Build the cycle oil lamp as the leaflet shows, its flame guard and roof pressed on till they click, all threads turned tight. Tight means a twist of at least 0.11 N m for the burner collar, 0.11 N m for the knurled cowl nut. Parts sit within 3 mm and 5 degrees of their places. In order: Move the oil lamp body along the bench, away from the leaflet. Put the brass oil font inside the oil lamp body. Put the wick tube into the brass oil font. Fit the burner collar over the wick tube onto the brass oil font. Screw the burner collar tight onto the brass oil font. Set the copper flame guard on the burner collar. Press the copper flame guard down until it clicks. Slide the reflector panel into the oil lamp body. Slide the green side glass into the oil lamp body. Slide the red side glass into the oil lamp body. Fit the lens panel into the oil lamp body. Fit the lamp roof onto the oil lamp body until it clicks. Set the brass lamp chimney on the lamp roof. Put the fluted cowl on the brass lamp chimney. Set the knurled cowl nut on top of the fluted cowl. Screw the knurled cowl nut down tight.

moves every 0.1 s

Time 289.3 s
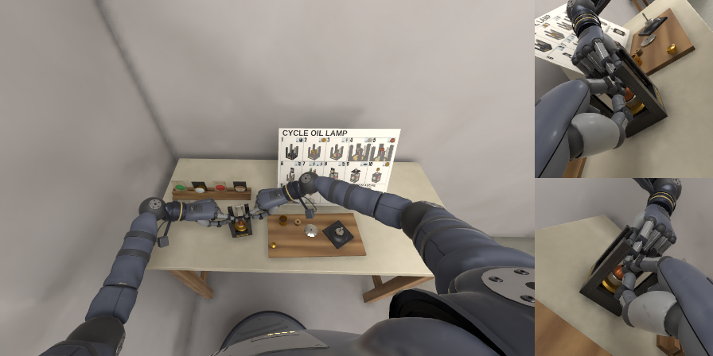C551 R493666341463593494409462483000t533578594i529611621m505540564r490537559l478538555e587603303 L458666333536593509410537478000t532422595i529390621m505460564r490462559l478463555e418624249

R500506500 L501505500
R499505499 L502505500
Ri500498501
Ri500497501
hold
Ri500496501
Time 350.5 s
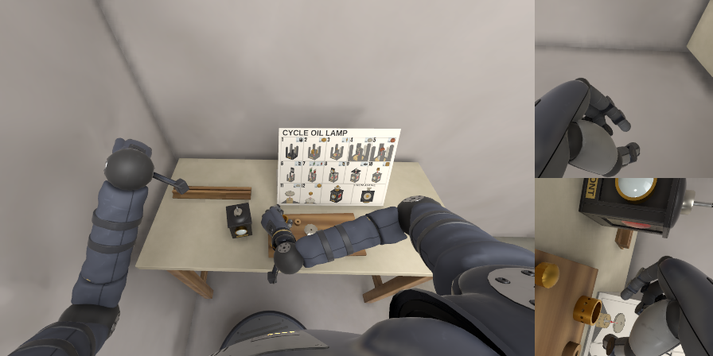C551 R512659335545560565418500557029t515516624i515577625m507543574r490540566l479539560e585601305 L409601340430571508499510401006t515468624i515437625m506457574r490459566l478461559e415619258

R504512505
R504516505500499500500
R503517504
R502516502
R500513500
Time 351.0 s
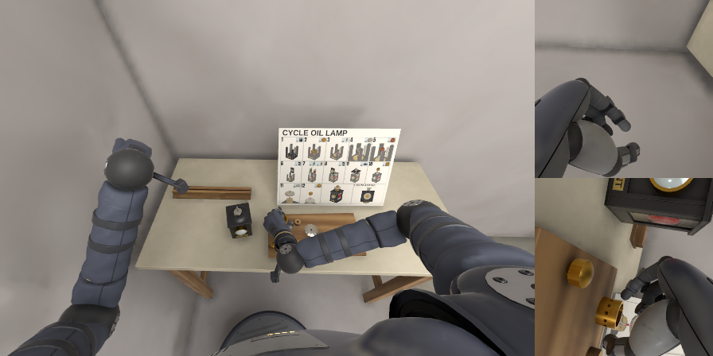C551 R513667338545560566417500556029t515516624i515577625m507543574r490540566l479539560e585603303 L409601340430571508499510401006t515468624i515437625m506457574r490459566l478461559e414619258

hold
hold
hold
R500500500t500505500i500495500
hold
Rt500505500i500495500
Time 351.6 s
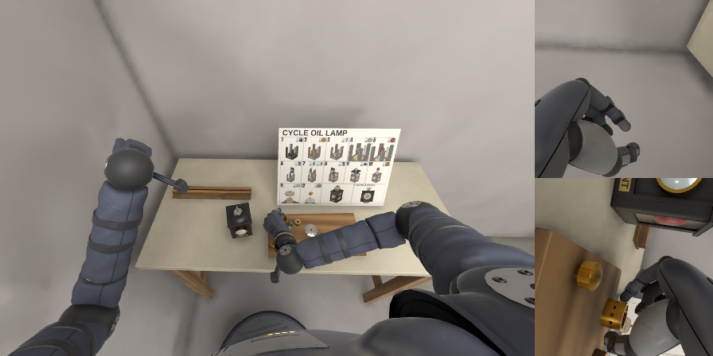C551 R513668338545560566417500556023t515520624i515573625m507543574r490540566l479539560e585604303 L409601340430571508499510401006t515468624i515437625m506457574r490459566l478461559e414619258

Rt500504500i500495500
Rt500504500i500495500
Rt500504500i500495500
Rt500501500i500499500
Rt500503499i500496499r500500499
Rt501508499i501491498m500500497r500500497l500500498
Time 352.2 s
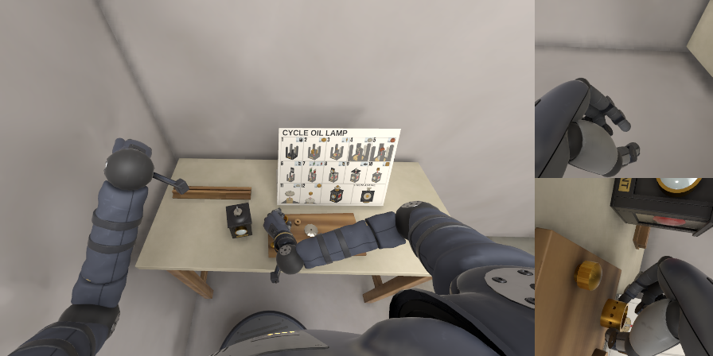C551 R513668338545560566417500556018t515523624i515568625m507543574r490540566l479539559e585604303 L409601340430571508499510401006t515468624i515437625m506457574r490459566l478461559e414619258

Rt501510498i501490497
Rt501511498i501489498m500500497r500500497l501500497
Rm500500497r500500497
R500497500i501490498m500500497r500500497l501501498
R500490500m500500497r500500497l500500498e500495504
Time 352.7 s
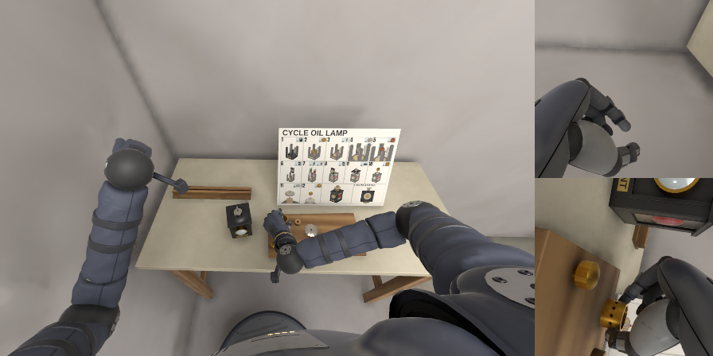C551 R513667338545560566417500556017t515524624i515567626m507543568r490540561l479540555e585604303 L409601340430571508499510401006t515468624i515437625m506457574r490459566l478461559e414619258

R498480500e501492506
R495470499m500500497r500501497l500500498e501491507
R492461499e500490509
R489453499t500511498m500500497r500501498l500501498e496489512
R487449499e492489513
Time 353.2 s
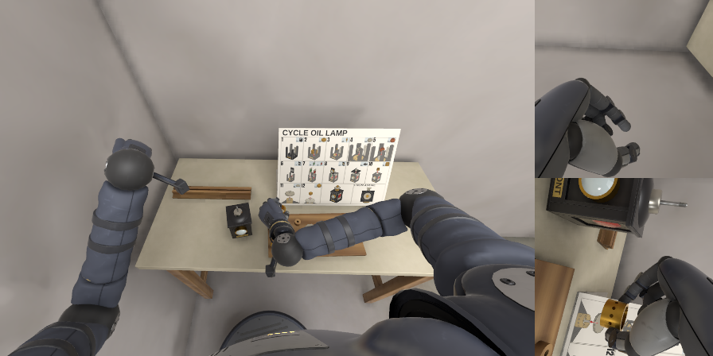C551 R509647337545561566417500556017t515524624i515567626m507543564r490541558l478541552e585598308 L409601340430571508499510401006t515468624i515437625m506457574r490459566l478461559e414619258

R485448498m500501498r500501498l500501498e489489514
R480452497e480492514
R470461496e466497515
R459474495m500501500r499502499e454503513
R451488494e446507507
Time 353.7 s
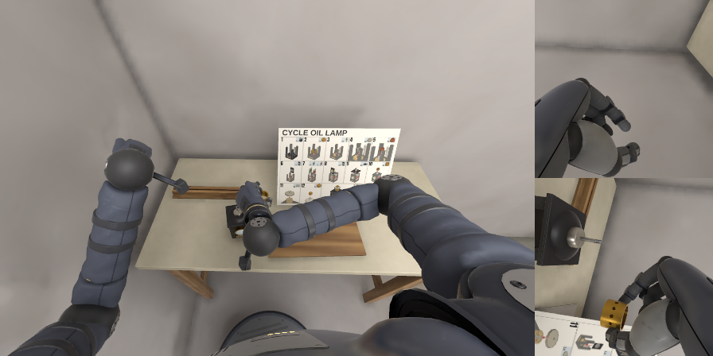C551 R493626335545561566417500556017t515524624i515567626m507545563r490543556l478541551e570595315 L409601340430571508499510401006t515468624i515437625m506457574r490459566l478461559e414619258

R450499494e446509501
R454506494e453508497
R467510495e467507496
R484512497e484505496
R495511499
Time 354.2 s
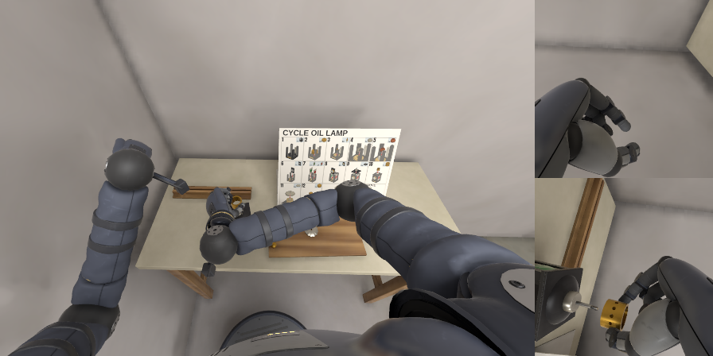C551 R475630333545560566417501556018t515524624i515567626m507545563r489543556l478541551e549600314 L409601340431571508499510401006t515468624i515437625m506457574r490459566l478461559e415619258

hold
hold
hold
hold
R500506500500500501500
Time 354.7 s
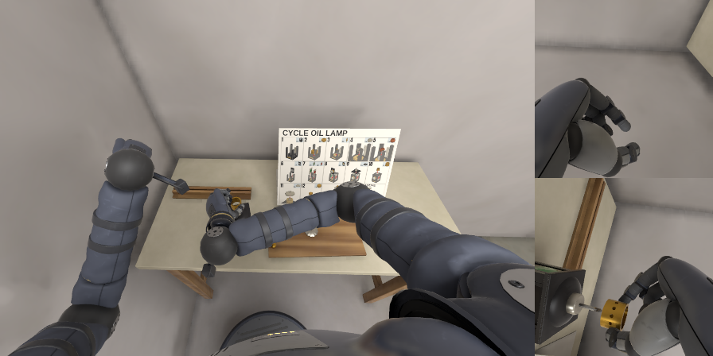C551 R475631333545560566417500556018t515524624i515567626m507545563r489543556l478541551e549600314 L409601340431571508499510401006t515468624i515437625m506457574r490459566l478461559e415619258

R500512500
R501517500500500501500
R500518500
R500516500
R500512500
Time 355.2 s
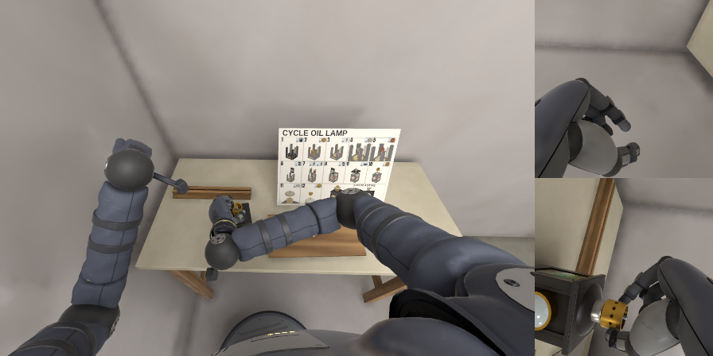C551 R475640333544561566417499556018t515524624i515567626m507545563r489543556l478541551e550603312 L409601340431571508499510401006t515468624i515437625m506457574r490459566l478461559e415619258

R500510500
R500508500
R500504500
hold
R500500499
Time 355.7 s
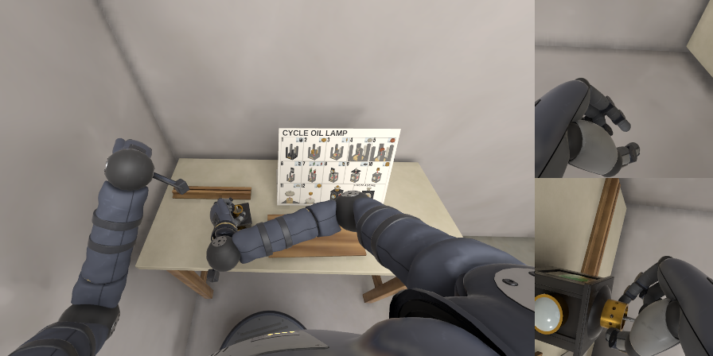C551 R475643333544561566417499556018t515524624i515567626m507545563r489543556l478541551e550604311 L409601340430571508499510401006t515468624i515437625m506457574r490459566l478461559e414619258

hold
R500500500t500508498i501492498
Rt500503500i500497500
Rt500499500i500501500
Rt500498500i500502500
Rt500497500i500503500
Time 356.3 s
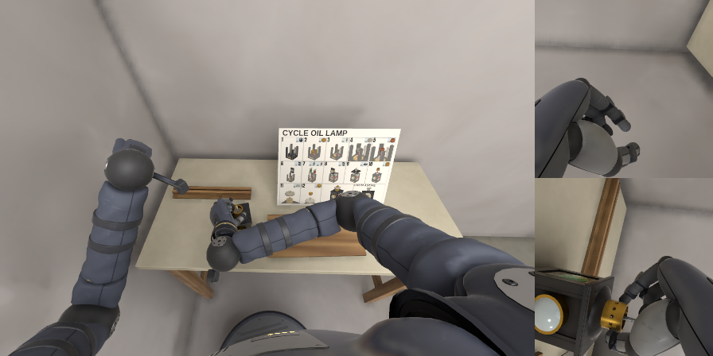C551 R475643333544561566417499556021t514521625i515569626m507545563r489543556l478541551e550604310 L409601340430571508499510401006t515468624i515437625m506457574r490459566l478461559e414619258

Rt500496500i500504500
Rt501495500i501507500m500499505r500498504l500499504
Rt501497500i500505500m500499506r500499503l500499503
Rm500500506r500498506l501498506
Rm499500506r500499504l501500503
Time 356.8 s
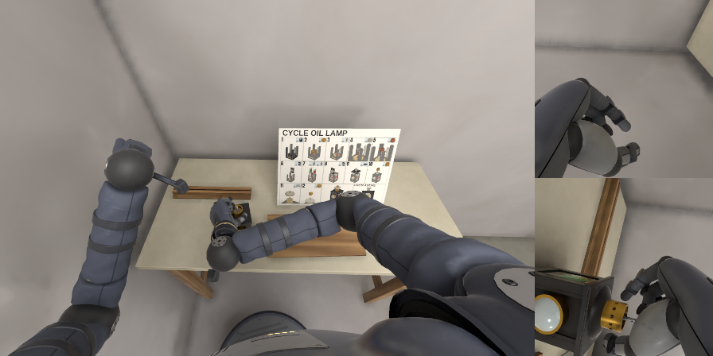C551 R475643333544561566417499556028t515517625i515576626m507544569r490541561l478539556e550604311 L409601340430571508499510401006t515468624i515437625m506457574r490459566l478461559e414619258

R500499500m499499505r500500504l500500503
R500496500r500500502l500500502
R500491500m500500502r500500502
R501483500r500500502l501500501e499493506
R501478500l501500501e498490508
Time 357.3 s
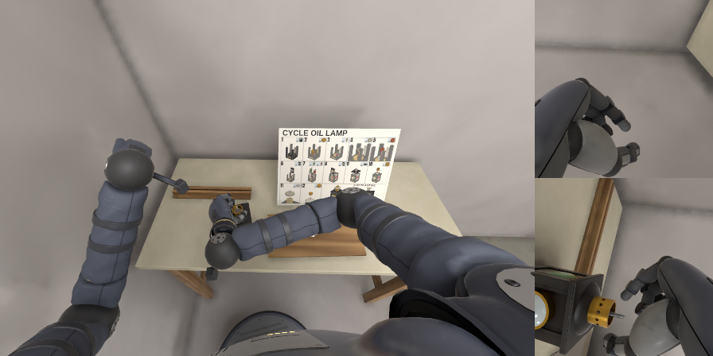C551 R475637333544561566417499556028t515517625i515576626m506543574r490541565l478540559e550603312 L409601340430571508499510401006t515468624i515437625m506457574r490459566l478461559e414619258

R500482500r500499501
R500488500
Rr500499501
R500498500
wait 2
Ri500501500
Rt500493501i500508501
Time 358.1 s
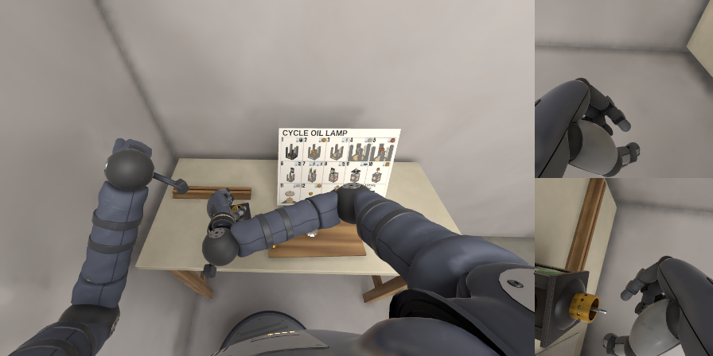C551 R475633333544561566417499556028t515517625i515577626m506544574r490540566l479539559e550601314 L409601340430571508499510401006t515468624i515437625m506457574r490459566l478461559e415619258

Rt500483501i500519500
Rt500476499i500524498
Rt501479497i501519497
hold
Rt500494499
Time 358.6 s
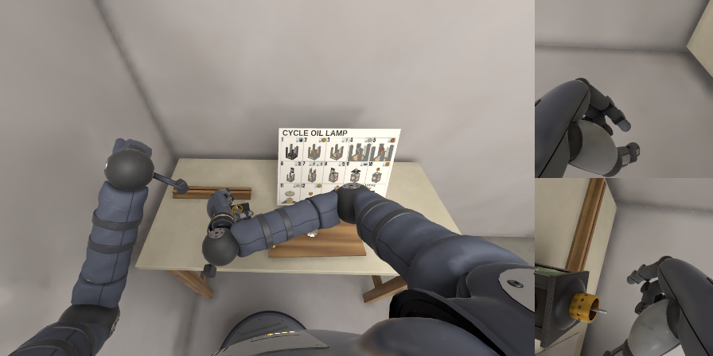C551 R475633333544561566417499556069t515490623i515605624m506544574r490540566l479539559e550601314 L409601340430571508499510401006t515468624i515437625m506457574r490459566l478461559e415619258

hold
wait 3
Rt500503501i500497501
R504499500498502501500t500514502i500486502
R510498500496504503500t500516500i500484499
R518498500494507506500t500513497i500488495
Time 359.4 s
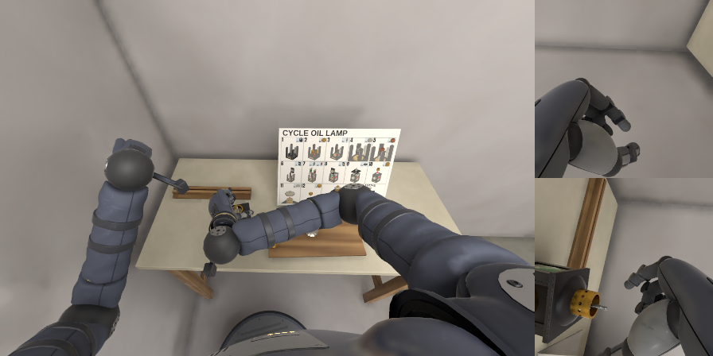C551 R477633333545564563419499559053t515500625i516592625m506544574r490540566l479539559e552601313 L409601340431571508499510401006t515468624i515437625m506457574r490459566l478461559e415619258

R527497500491510509500t500509492i500489485
R536496500488514512500t500510486i499496492
R542495500487516514500t500503494i500497492e541503491
R544496500488517516500t500503494i500499498e546502489
R545497500488517517500t500503499i501495497m500500499r500500499e549501484
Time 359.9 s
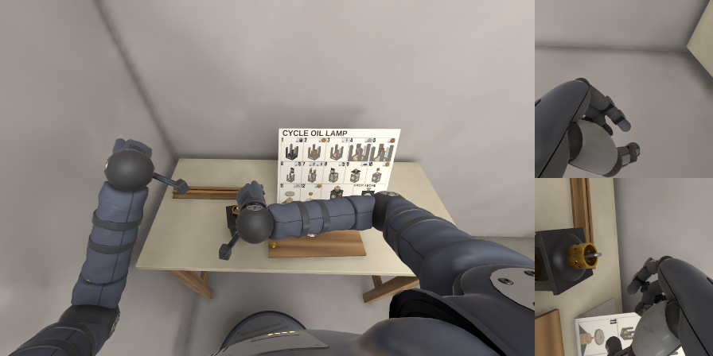C551 R496632332539585535438496578036t515512613i515581612m506544574r490540566l479539559e572603309 L409602340431571508499510401006t515468624i515437625m506457574r490459566l478461559e414619257

R545499500488517517500t500502496i500499498m501500500r500501500e552499479
R546502500490517517500t500502500i500498500m500500499e554495475
R546509500491517518500t500504499i500497500m500500498r500500498l500500498e556491469
R545516499491516518500t500499499i500501500m500500501r500499500l500499500e556486464
R541525499492515516500m500500501r500500501e551482464
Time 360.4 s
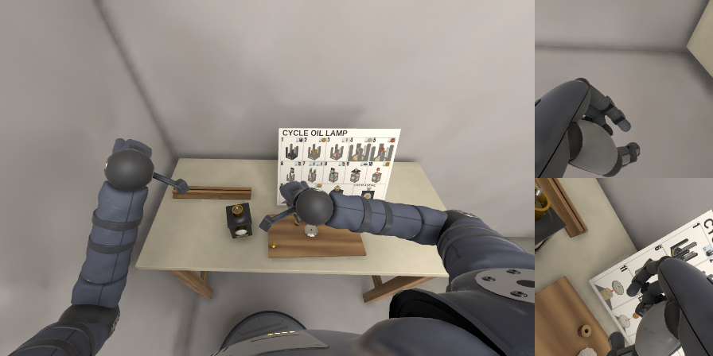C551 R521636330514599508467497594029t515516610i516577611m506544573r490540565l478539558e602599293 L409601340431571508499510401006t515468624i515437625m506457574r490459566l478461559e414619258

R536533499494513515500r500500501
R530539499497511513500
R526542499498510511500
R521539499498508509500
R517534499499506508500
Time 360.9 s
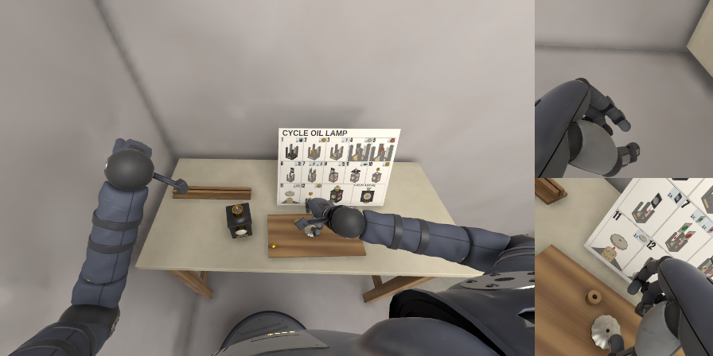C551 R536657330491600499488500599033t516514609i516580610m506544574r490540566l478539559e618592277 L409601340431571508499510401006t515468624i515437625m506457574r490459566l478461559e414619258

R511524500500504505500
R504515500500502502500
R500508499
hold
R500500500
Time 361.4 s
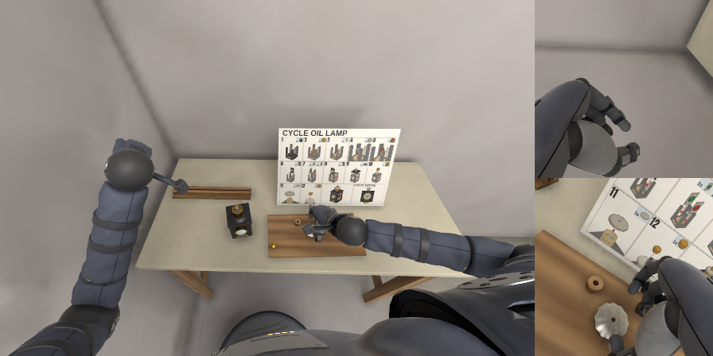C551 R539664329486599499492499600033t516514609i516580610m506544574r490540566l478539559e619593274 L409602340431571508499510401006t515468624i515437625m506457574r490459566l478461559e415619258

hold
R500500500
R500504500
R499509501
R499514500499500500500
R499517500e495506502
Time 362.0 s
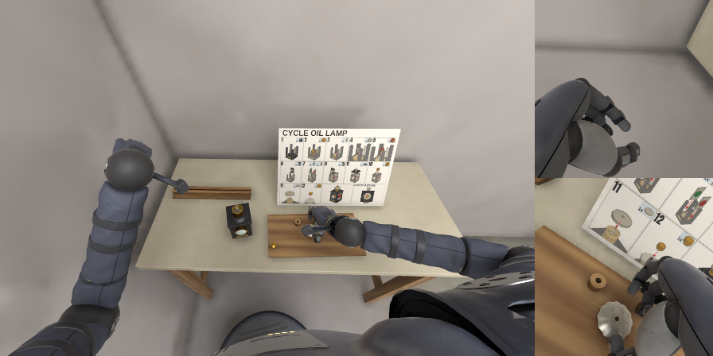C551 R538668330486599499492500600033t516514609i516580610m506544574r490540566l478539559e618595274 L409601340430571508499510401006t515468624i515437625m506457574r490459566l478461559e415619258

R499515500
R500510501
R500508500
R500507500
hold
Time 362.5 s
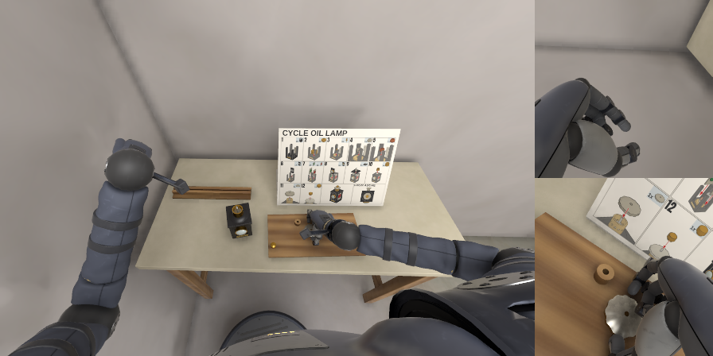C551 R538674330486599499492500600033t515514609i516580610m506544574r490540566l478539559e616597274 L409601340430571508499510401006t515468624i515437625m506457574r490459566l478461559e414619258

hold
Rt501505498i501495498
hold
hold
Rt500504499i500496499
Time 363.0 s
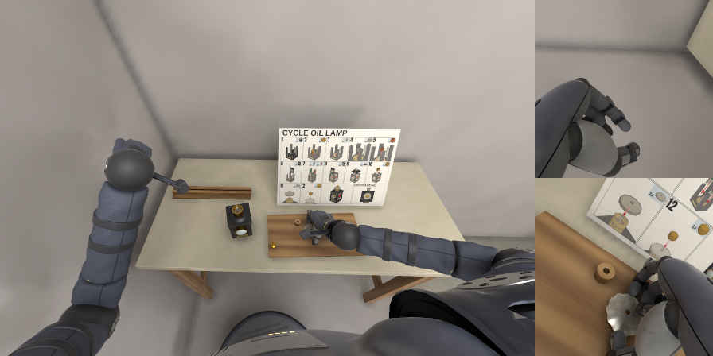C551 R538674330486599499492500600026t516518606i516576608m506544574r490540566l478539559e616598274 L409601340430571508499510401006t515468624i515437625m506457574r490459566l478461559e414619258

hold
Rt501506499i501494498m500500497r500500497l501501498
Rt501508498i502492497
Ri501492498m500500497r500500497l501501497
R500499500t500508499m500500497r500500497
R500496500i501491498m500500497r500500497l500500498
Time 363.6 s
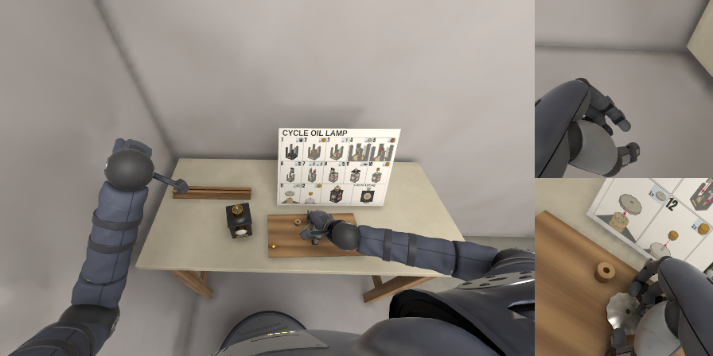C551 R538674330486599499492500600025t516519607i516575608m506544569r490540562l479540556e616598274 L409601340430571508499510401006t515468624i515437625m506457574r490459566l478461559e414619258

R500491500m500500497r500500497l500500498
R500488500
R496482500500499500500m500500497r500501497l500501498
R491473501500498500500
R486463501500497500500m500500497r500501498l500501498
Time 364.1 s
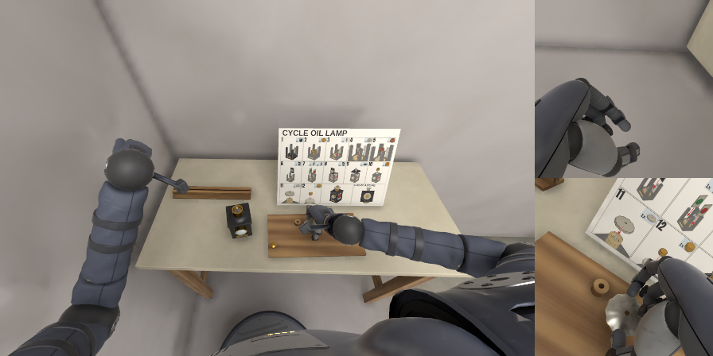C551 R536663330486599499490500599026t516519607i517574608m506544565r490541558l478541553e618595275 L409601340430571508499510401006t515468624i515437625m506457574r490459566l478461559e414619258

R482457501500496500500
R479454502500495500500m500501498r500501499l500501498
R479453502500495500500e493494520
R475457501499494500500
R468463502499492500500t501509497i501493498r499501499
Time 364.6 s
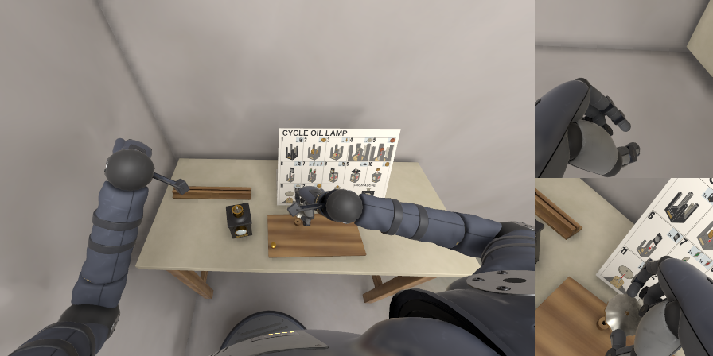C551 R523639331486599497480500598026t516519607i517574608m506545563r490542557l478542551e615592284 L409601340430571508499510401006t515468624i515437625m506457574r490459566l478461559e414619258

R460471503500490500500
R454481503500489500500
R450491503500489500500
R449497504500488500500
R449500503500488500500e458510523
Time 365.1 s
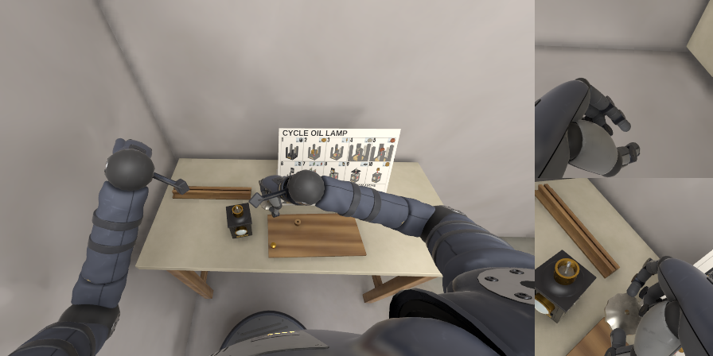C551 R497632332488599494459501591026t517519607i517575608m506545563r489542556l478542551e594601299 L409602339430571508499510401006t515468624i515437625m506457574r490459566l478461559e415619258

R449502503500488501500e459507521
R453504503500489501500
R459505502500490500500
R471508501501493500500
R486511501501497501500
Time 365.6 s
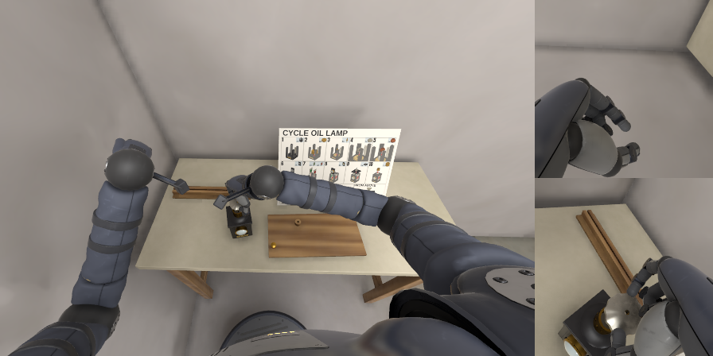C551 R476635333489599492443501583026t517519607i517575608m506545563r489542556l478542551e575604307 L409601339431571508499510401006t515468624i515437625m506457574r490459566l478461559e415619257

R496509500500499501500
R500504499
hold
hold
hold
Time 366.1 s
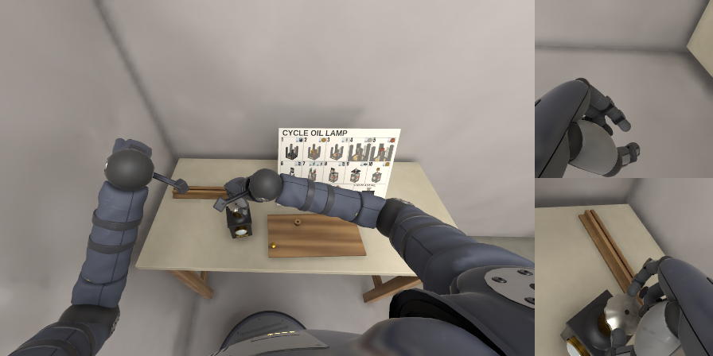C551 R475637333488599492443500582026t517519607i517575608m506545563r489542556l478542551e574605306 L409601340431571508499510401006t515468624i515437625m506457574r490459566l478461559e415619258

R500501500499500499500
R501502500497500498500
R500504500497500498500
R500505500498500499500
R500506499
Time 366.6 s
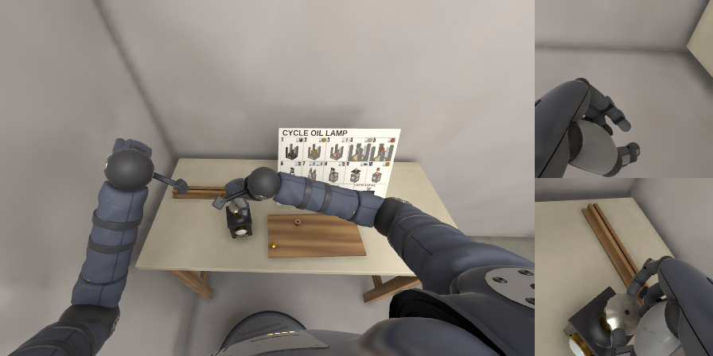C551 R475639333491599488443505582026t517519607i517575608m506545563r489542556l478542551e573605307 L409601340430571508499510401006t515468624i515437625m506457574r490459566l478461559e414619258

R501506500
R500504501
hold
R500500500
hold
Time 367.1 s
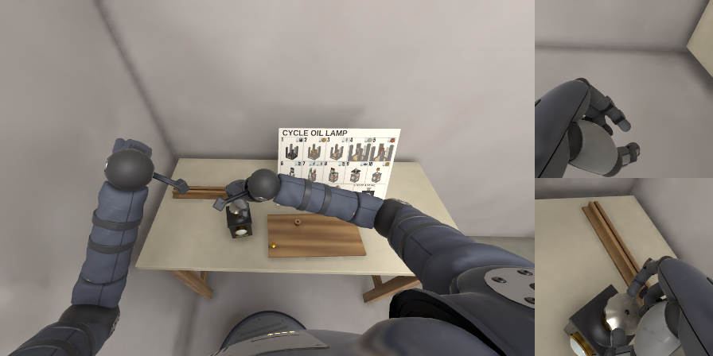C551 R475640333491599488443505582026t517519607i517575608m506545563r489542556l478542551e573606306 L409601340430571508499510401006t515468624i515437625m506457574r490459566l478461559e414619258

hold
R500502500
R500505500
R500506500
R500507500499500499500
R500507500499500499500
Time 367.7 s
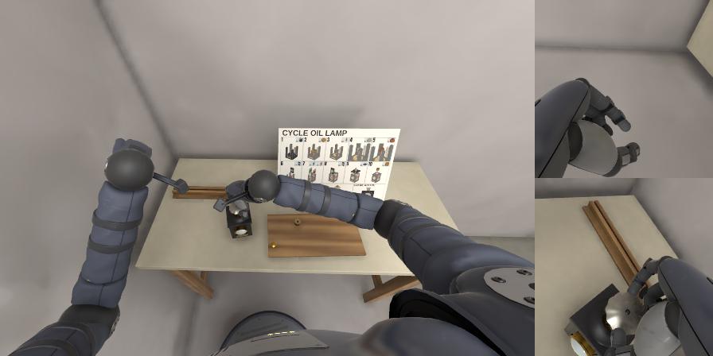C551 R475641333491599488443505582026t517519606i517575607m506545563r489542556l478542551e573606306 L409601340430571508499510401006t515468624i515437625m506457574r490459566l478461559e414619258

hold
hold
R500500501
R500494500
R500488500
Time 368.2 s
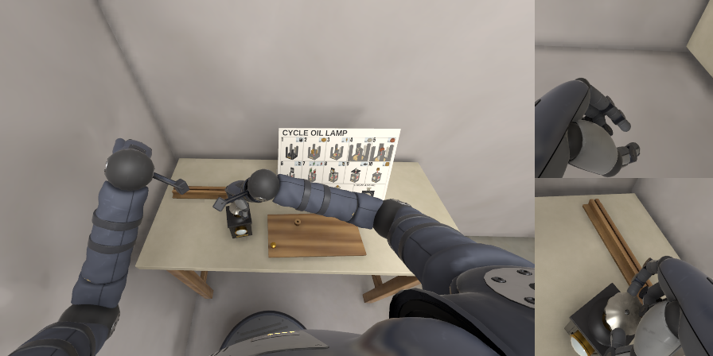C551 R475640333492599487443506582026t517519607i517575607m506545563r489542556l478542551e573606306 L409601339430571508499510401006t515468624i515437625m506457574r490459566l478461559e415619258

R500487500
R500492500
R500497500
R500499500
hold
